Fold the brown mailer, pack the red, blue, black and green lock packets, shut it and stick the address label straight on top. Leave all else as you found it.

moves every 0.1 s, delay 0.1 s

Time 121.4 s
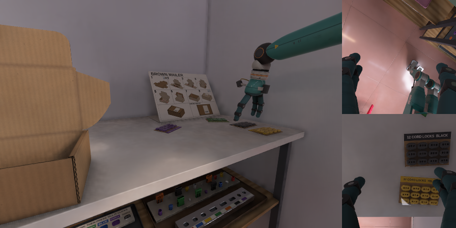C510 R581525395491598519585497552120t500431645i512568647m488568646e607460312 L378507212494600504552500585126t500575645i512426647m488426647e402436138

B523474500
B519479500
B513484500
B508490500
R500498498500500500500
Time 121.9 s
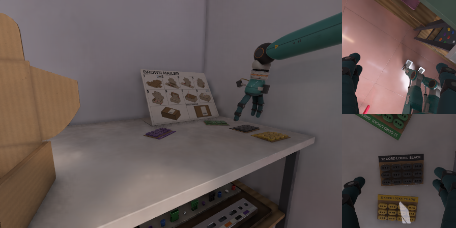C510 R581525395491598519585498552120t500431645i512568647m488568646e607460312 L378507212494600504552500585126t500575645i512426647m488426647e402436138

hold
hold
hold
hold
hold
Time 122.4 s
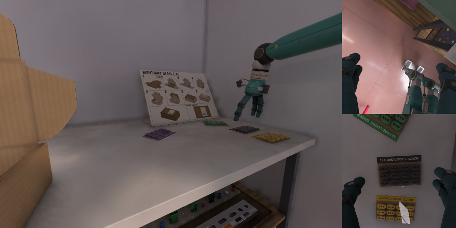C510 R581525395491598519585498552120t500431645i512568647m488568646e607460313 L378508212494600504552500585126t500575645i512426647m488426647e402436138

hold
R500502500
R500514501
R500527502500500501500
R500529502
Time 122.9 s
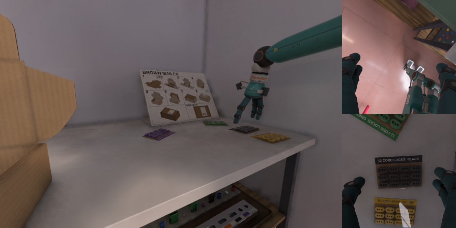C510 R581529395491598518585498552120t500431645i512568647m488568646e606461313 L378507212494600504552500585126t500575645i512426647m488426647e402436138

R500523500t500505500i500496500m500495500
R500512499t500506500i500495500m500494500
Rt500505500i500495500m500494500
R500502500t500503500i500495500m500493501
Rt500503500i500495500m500492501
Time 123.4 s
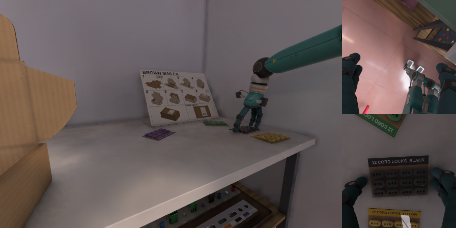C510 R581537395491598519585498552112t500435645i512563647m488565646e606465314 L378508212494600504552499585126t500575645i512426647m488426647e402436138

Rt500503500i500495500
Rt500504500i500495500m500492501
Rt500499500i500501500m500492501
Ri500501500
Rm500492501
Rm500492501
hold
Rm500492501
Rm500492501
Rm500492501
Rm500492501
Rt500503500i500499500m500496501
Rt500507502i500496501m500493502
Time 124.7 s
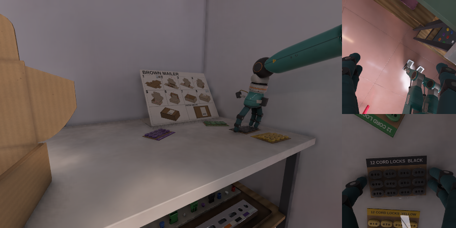C510 R581537396491598519585497552107t500435645i512560647m488559645e606465314 L378507212494600504552500585126t500575645i512426647m488426647e402436138

Rt500511502i500493501m500490502
Rt500513502i500491501m500487502
R499500499i500492501
R497486498i500492501m500486501
R493472493
R480473480500501500500m500488501
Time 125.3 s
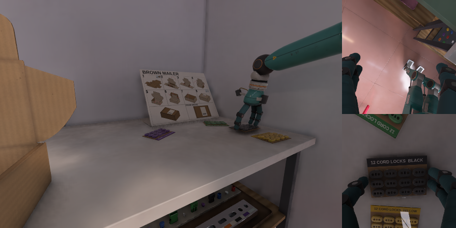C510 R580532395491598519585498553103t500438646i512558647m488558646e606464313 L378507212494600504552500585126t500575645i512426647m488426647e402436138

R465485465500502500500
R458492459500502500500
R457494458499502500500
R457494459
R457494459499501501500
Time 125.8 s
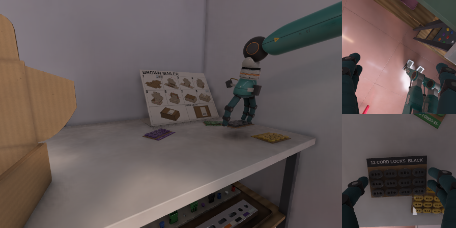C510 R560525376492598519587497550103t500437646i512558647m488558646e611455308 L378507212494600504552500585126t500575645i512426647m488426647e402436138

R457494458
R457493458500502500500
R457493459
R457494459499501500500e485510516
R457494459499501500500e479512520
